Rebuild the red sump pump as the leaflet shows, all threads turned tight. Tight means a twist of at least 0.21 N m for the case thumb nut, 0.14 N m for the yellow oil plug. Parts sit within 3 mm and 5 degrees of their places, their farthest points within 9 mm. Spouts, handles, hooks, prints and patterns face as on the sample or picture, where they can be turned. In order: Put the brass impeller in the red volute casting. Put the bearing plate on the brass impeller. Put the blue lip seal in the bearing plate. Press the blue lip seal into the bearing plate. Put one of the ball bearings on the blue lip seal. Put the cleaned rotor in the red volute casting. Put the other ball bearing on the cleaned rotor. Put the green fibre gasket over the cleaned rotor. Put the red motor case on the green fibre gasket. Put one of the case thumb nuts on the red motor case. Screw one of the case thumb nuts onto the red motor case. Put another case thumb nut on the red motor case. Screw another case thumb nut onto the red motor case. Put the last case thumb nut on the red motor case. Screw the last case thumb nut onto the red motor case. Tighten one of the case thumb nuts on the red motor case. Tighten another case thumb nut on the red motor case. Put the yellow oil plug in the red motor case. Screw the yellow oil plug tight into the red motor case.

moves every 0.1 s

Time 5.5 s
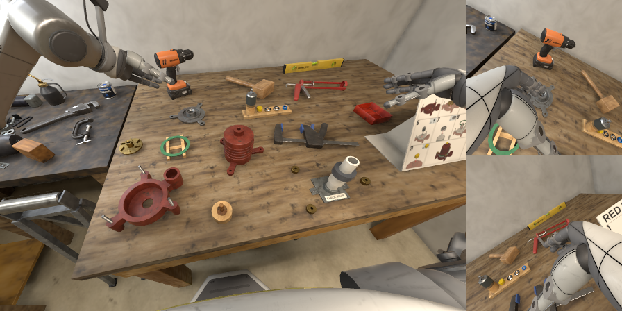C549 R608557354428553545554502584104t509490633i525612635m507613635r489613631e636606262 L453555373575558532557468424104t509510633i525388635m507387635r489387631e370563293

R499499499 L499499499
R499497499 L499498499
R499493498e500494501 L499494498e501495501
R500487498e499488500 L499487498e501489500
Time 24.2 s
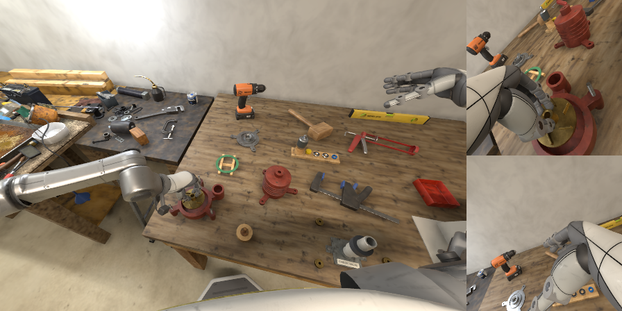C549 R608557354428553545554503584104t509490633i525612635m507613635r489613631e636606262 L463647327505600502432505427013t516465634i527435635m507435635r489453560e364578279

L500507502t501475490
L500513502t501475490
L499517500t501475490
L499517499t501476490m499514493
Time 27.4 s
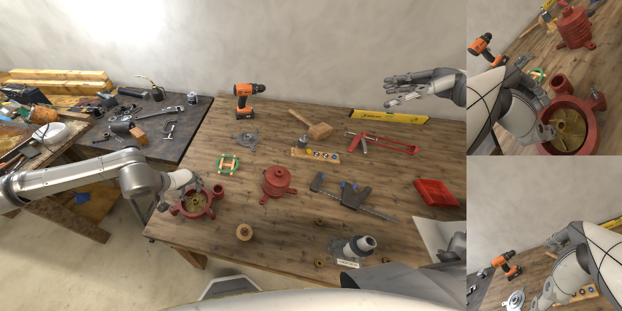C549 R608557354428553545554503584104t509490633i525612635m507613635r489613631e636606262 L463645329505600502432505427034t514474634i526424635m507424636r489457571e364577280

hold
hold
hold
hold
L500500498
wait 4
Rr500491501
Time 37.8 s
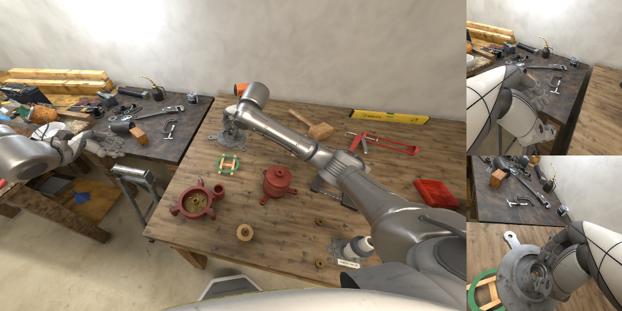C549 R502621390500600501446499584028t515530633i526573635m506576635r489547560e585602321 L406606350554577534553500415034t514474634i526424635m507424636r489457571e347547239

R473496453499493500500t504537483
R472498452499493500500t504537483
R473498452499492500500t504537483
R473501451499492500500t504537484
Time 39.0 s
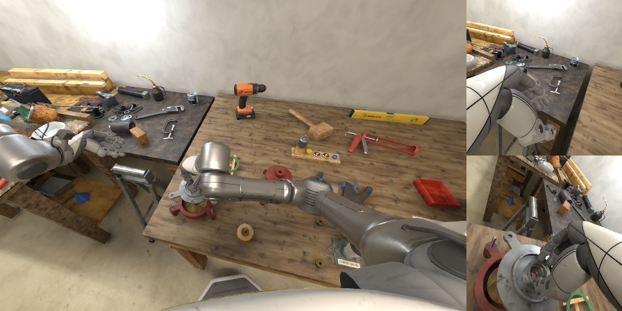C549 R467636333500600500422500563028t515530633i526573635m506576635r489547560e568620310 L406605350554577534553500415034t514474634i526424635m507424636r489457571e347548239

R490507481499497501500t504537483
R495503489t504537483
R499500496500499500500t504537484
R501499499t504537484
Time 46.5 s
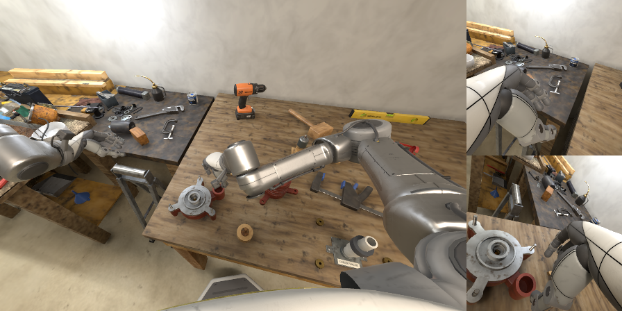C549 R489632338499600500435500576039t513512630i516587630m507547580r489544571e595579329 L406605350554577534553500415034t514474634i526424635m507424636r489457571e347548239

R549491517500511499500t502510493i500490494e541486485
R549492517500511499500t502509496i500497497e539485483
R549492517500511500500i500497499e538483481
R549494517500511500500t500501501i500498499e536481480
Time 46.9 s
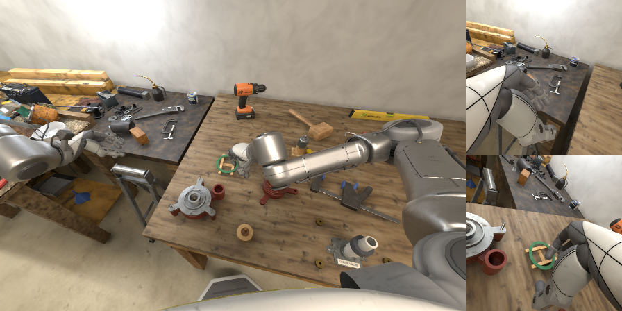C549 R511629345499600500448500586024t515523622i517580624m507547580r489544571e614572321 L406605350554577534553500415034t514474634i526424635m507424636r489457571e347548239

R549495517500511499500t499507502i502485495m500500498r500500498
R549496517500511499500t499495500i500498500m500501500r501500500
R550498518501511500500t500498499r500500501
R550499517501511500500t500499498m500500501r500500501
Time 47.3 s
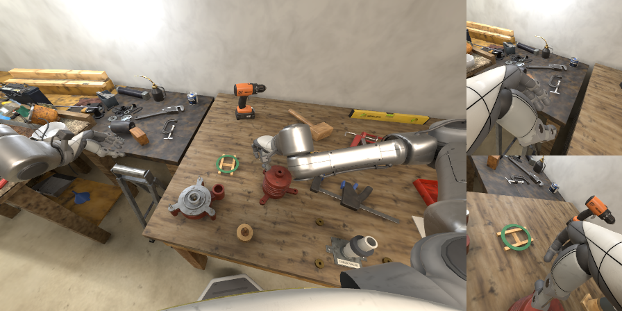C549 R532628353499600500463500593023t515522623i517574623m507547580r490543571e629565310 L406606350554577534553500415034t514474634i526424635m507424636r489457571e347548239

R550499517500512499500e524482477
R549499517500512499500e520482479
R549500517500511500500e517484479
R549500517500511500500e516485479
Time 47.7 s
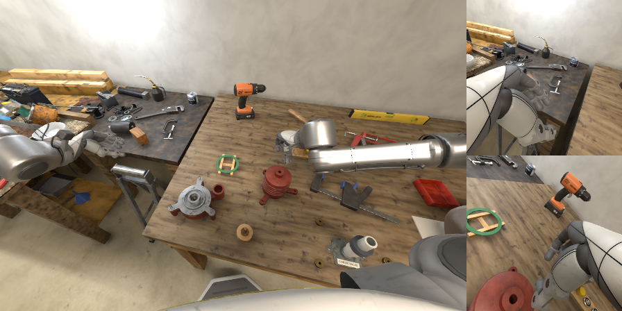C549 R551628360500600500478500598021t515524622i517577623m507547580r489544571e639557299 L406606350554577534553500415034t514474634i526424635m507424636r489457571e346548239

R549499518500511500500e513485482
R549501517500511500500e512486482
R549501517501511499500e509489486
R549504517501511499500e507491488
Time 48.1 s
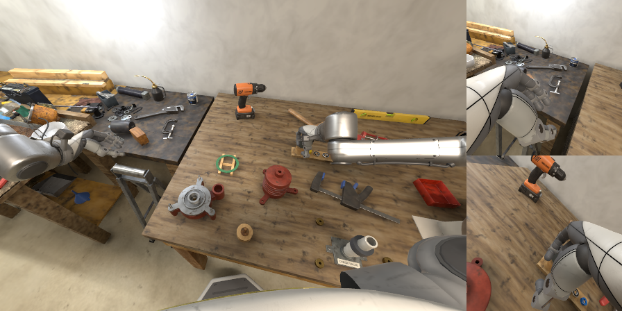C549 R575628369499600500497500600021t515524622i517577623m507547580r489544571e644550290 L406605350554577534553500415034t514474634i526424635m507424636r489457571e346548239

R549508517500512500500
R547512516500512500500
R546514516501511499500
R546517516501511499500
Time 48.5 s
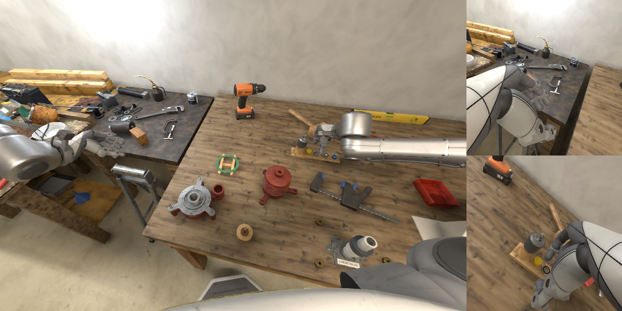C549 R596633376499600500514501599021t515524622i517577623m507547580r489544571e646550286 L406606350554577534553500415034t514474634i526424635m507424636r489457571e346548239

R545519516501511500500
R544520515500511500500
R544520515500511499500
R544519515501511499500e496512507
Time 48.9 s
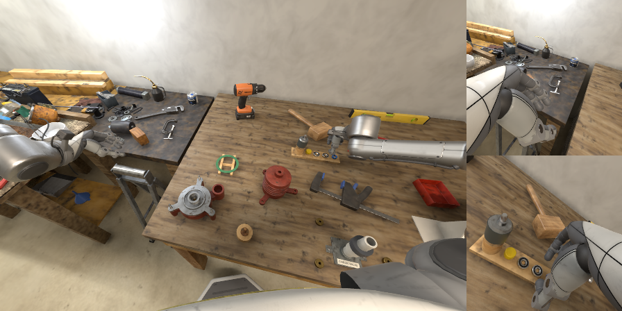C549 R616642383499600499531501595021t515524622i517577623m507547580r489544571e646554286 L406605350554577534553500415034t514474634i526424635m507424636r489457571e346548239

R541518515501511499500e495511507
R536516513501509499500
R529513510501508499500
R520509506500506500500
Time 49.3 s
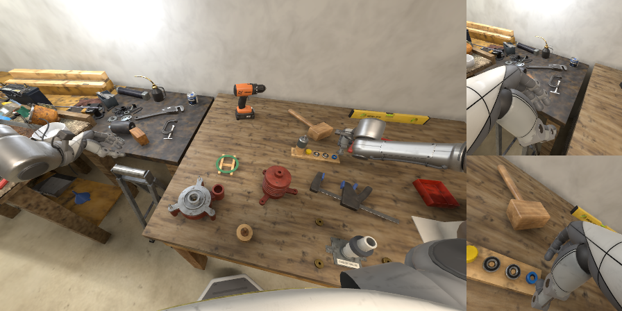C549 R633650389499600500544500590021t515524622i517577623m507547580r489544571e644559289 L406606350554577534553500415034t514474634i526424635m507424636r489457571e346548239

R512505503500503500500
R505502501501501499500
hold
hold
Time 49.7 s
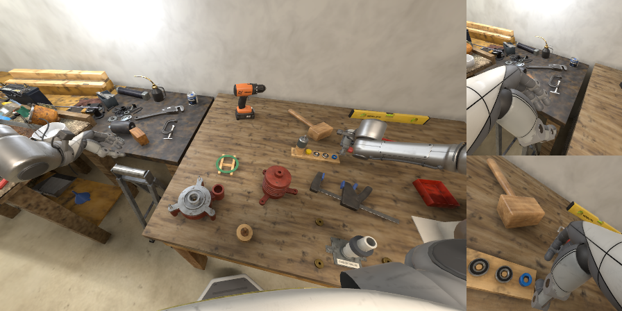C549 R636652390500600500546500589021t515524622i517577623m507547580r489544571e644561289 L406606350554577534553500415034t514474634i526424635m507424636r489457571e346548239

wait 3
R499498499
hold
R499499499
hold
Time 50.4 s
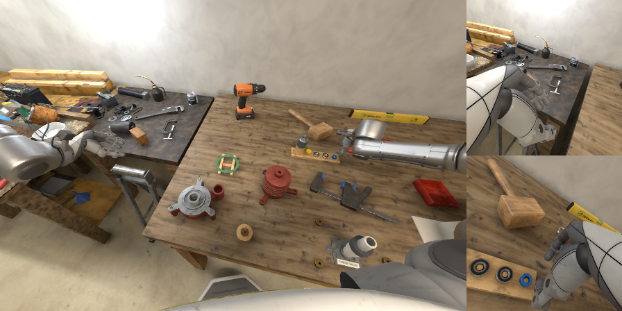C549 R636652390500600500546500589021t515524622i517577623m507547580r489544571e644561289 L406606350554577534553500415034t514474634i526424635m507424636r489457571e346548239

hold
R498508498
R497519497
R498526498
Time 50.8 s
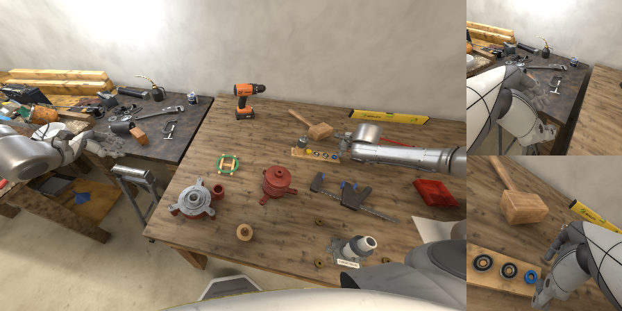C549 R635657390500600500546500589021t515524622i517577623m507547580r489544571e643564290 L406606350554577534553500415034t514474634i526424635m507424636r489457571e346548239

R499528499
R499523499
R500515498
R500507498
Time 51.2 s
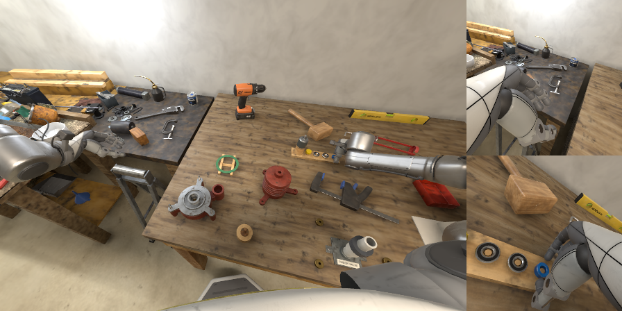C549 R635666390500600500547500589021t515524622i517577623m507547580r489544571e641571291 L406606350554577534553500415034t514474634i526424635m507424636r489457571e346548239

Re498500504
R499499499500500500500
hold
hold
Rt500502500i500498500
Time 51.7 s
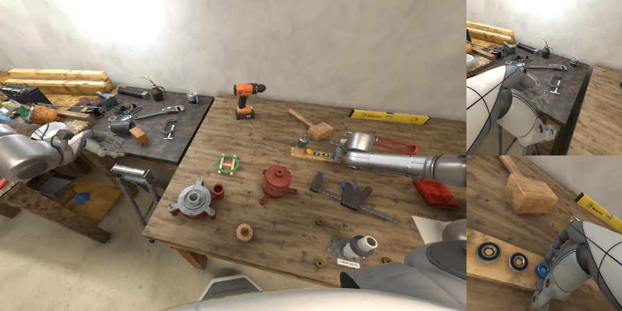C549 R635666390500600500547500589021t515524622i517577623m507547580r489544571e640570292 L406605350554577534553500415034t514474634i526424635m507424636r489457571e346548239

Rt501505500i501495500
hold
Rt501505500i501495500
Rt501505500i500495500
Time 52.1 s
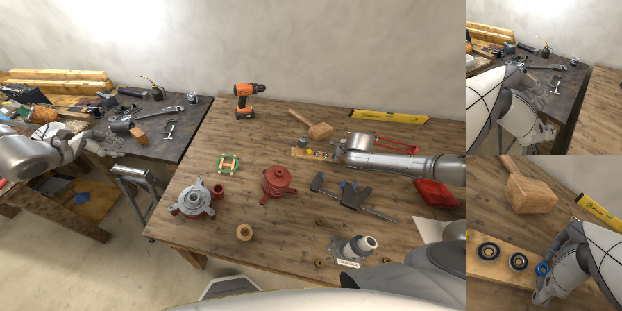C549 R635666390500600500547500589015t516528622i518572623m507547580r489544571e640570292 L406605350554577534553500415034t514474634i526424635m507424636r489457571e346548239

Ri500495500
Rt501504500i500495500
Rt500501500i500498500
Rt500506498i501495497m500500498r500500498
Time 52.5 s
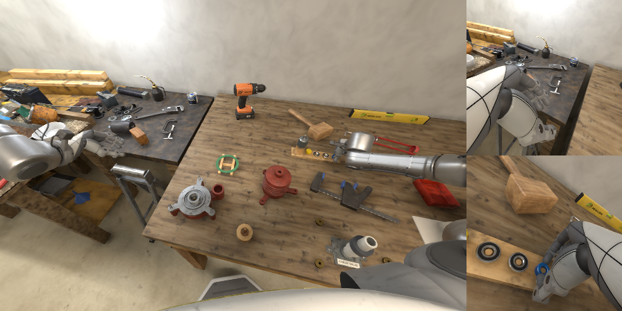C549 R635666390500600500547500589009t517532622i518569624m507547580r489544571e640570292 L406605350554577534553500415034t514474634i526424635m507424636r489457571e346548239

Rt501510497i502491496m500500496r500500497
Rt501512496i502489495r500500497
R500496499t501511497m500500497r500500497
R500493499t501511497m500500497r500500497
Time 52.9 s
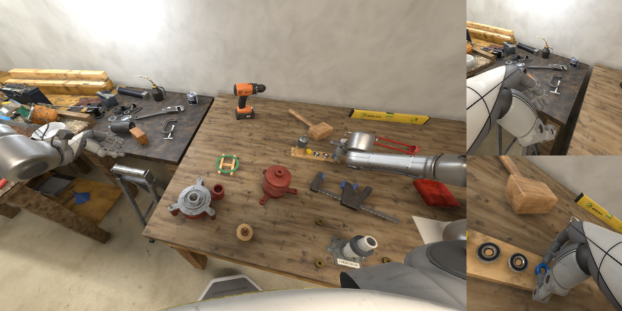C549 R635666390500600500547500589007t517533622i519567623m507547576r489544568e641570292 L406605350554577534553500415034t514474634i526424635m507424636r489457571e346548239

R500490499t501511497m500500497r500500497
R500488499t501511497i502489496m500500497r500500497
R500488499t501509497i502491496m500500497r500501497
R500490499t500505498i501494498m500500497r500501497
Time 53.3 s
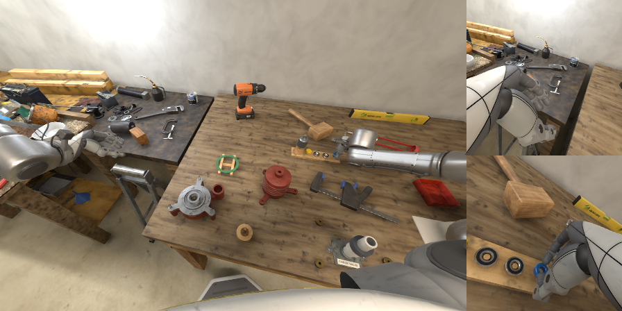C549 R635661390500600500546500589007t517534622i519567623m507547572r489544564e642567291 L406605350554577534553500415034t514474634i526424635m507424636r489457571e346548239

R500493499t500504498i500495498m500500497r500501497
Rt500504499m500501498r500501498
Rt500504499m500501498r500501499
Rm500501499
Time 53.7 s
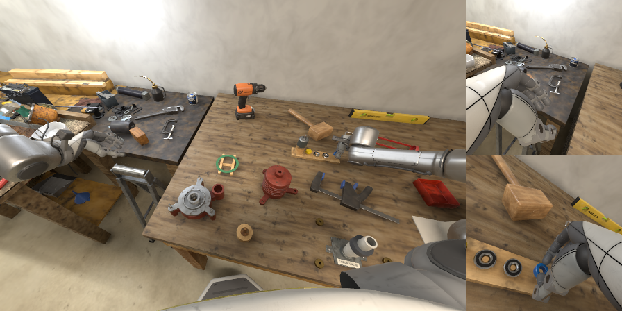C549 R635660390500600500547500589007t517534622i518567623m507547569r489545561e642566291 L406605350554577534553500415034t514474634i526424635m507424636r489457571e346548239

R498498498
R492492496500499500500
R485485493500498500500
R475475489500496500500
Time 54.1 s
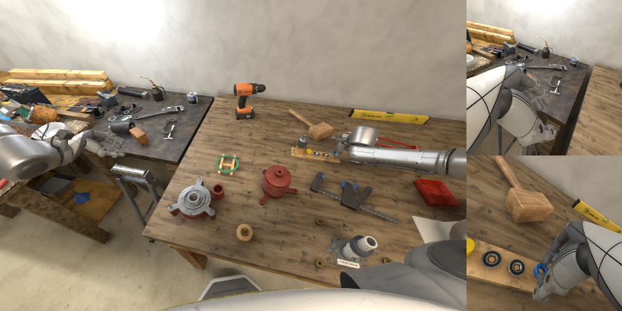C549 R631657389500600500545500589007t517534622i518567623m507548569r489546561e643564290 L406605350554577534553500415034t514474634i526424635m507424636r489457571e346548239

R468468487500495501500t500505498i501495498r500501500
R464465485500494501500t500507498i501494498
R462463485499494501500t500508498i501493497r500501499
R461463485499494501500t500509497i501491496m500501499e501478501
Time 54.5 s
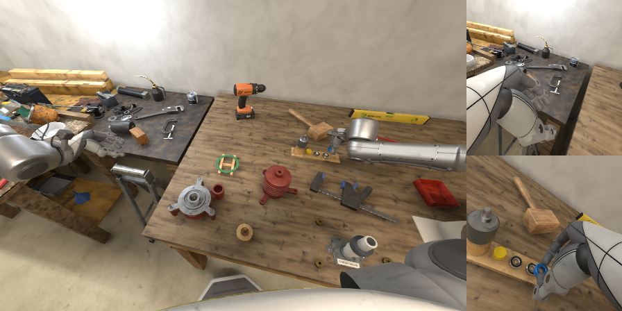C549 R616642383499600500538500593007t517534622i518567624m507548569r489547561e646555287 L406605350554577534553500415034t514474634i526424635m507424636r489457571e346548239

R462463485499494501500t501510497i502490496
R462463485499494501500t501511496i502489495
R462464485499494501500t501511496
R460464485499494501500t501512496i502488495
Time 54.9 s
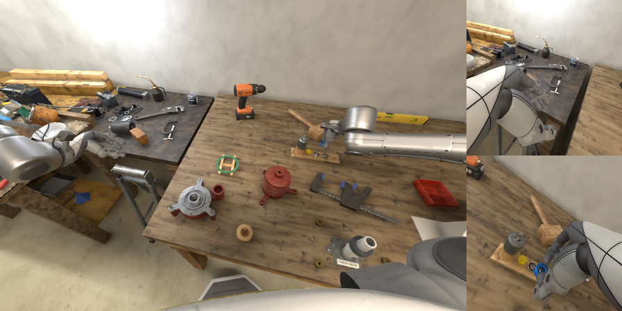C549 R599627377499600500529500596008t517534622i518567624m507549568r489547560e646548286 L406606350554577534553500415034t514474634i526424635m507424636r489457571e346548239

R459466484499494501500t501512496
R457471483499494501500t501512496
R454477482500493501500t501512496e493498513
R452484481500493501500t500512496e491502517
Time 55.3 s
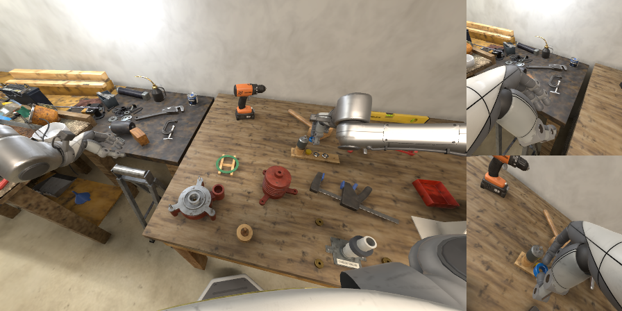C549 R580615371498600500520501598008t517534622i518567624m507549568r489547560e644544289 L406606350554577534553500415034t514474634i526424635m507424636r489457571e346548240

R450490481499494501500t500512496e488509523
R449495481499494501500t500512496e485513528
R449498480499494501500t500512496
R450500480499494501500t500512496
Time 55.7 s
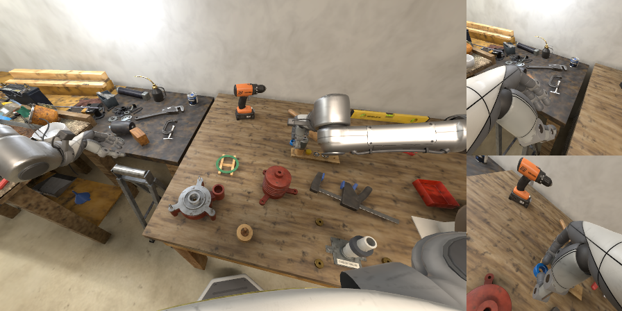C549 R558612363497600499511501599007t517534622i518567624m507549568r489547560e638550300 L406606350554577534553500415034t514474634i526424635m507424636r489457571e346548240

R450500480499494501500t500512496
R450500480499494501500t500512496e470517533
R450500480500494501500t500512496e467515533
R450500480500494501500t500512496
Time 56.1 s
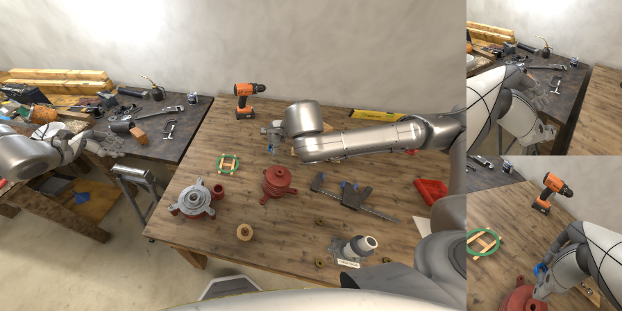C549 R536612354496600498502502600007t517534622i518567624m507549568r489547560e626557314 L406605350554577534553500415034t514474634i526424635m507424636r489457571e346548239

R450503480499494500500t500512496
R451508481499494501500t500512496
R452513481499493501500t500512496e456520524
R454518481500493501500t500512496e456521520
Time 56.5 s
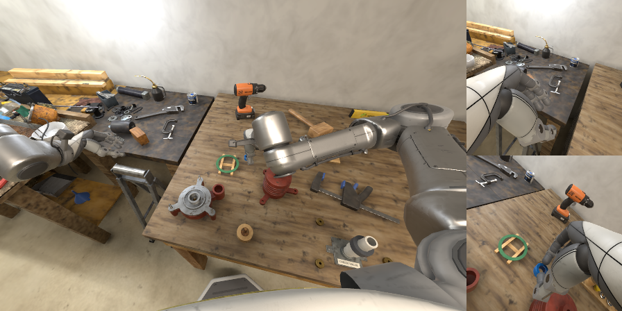C549 R516614348495600497494503600007t517534622i518567624m507549568r489547560e608566327 L406605350554577534553500415034t514474634i526424635m507424636r489457571e347548239

R456522482500494501500t500512496
R458525483500495501500t500512496
R459527483500494501500t500512496
R459528483500494501500t500511496e459525504
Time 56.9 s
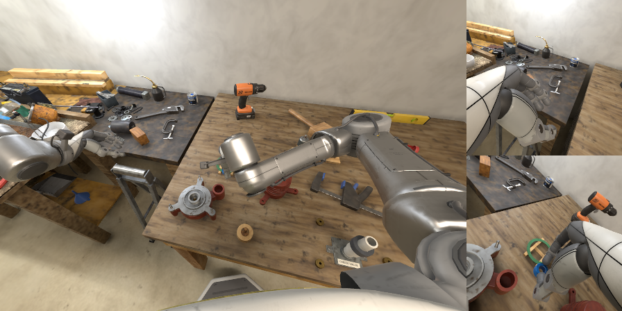C549 R494626339495600496484503599007t517534622i518567624m507549568r489547560e589578332 L406605350554577534553500415034t514474634i526424635m507424636r489457571e347548239

R460528483500494501500t500511496e461521502
R459529483500494501500t500512496e462521500
R460528484500494502500t500512496e464520498
R465524486500495502500t500512496
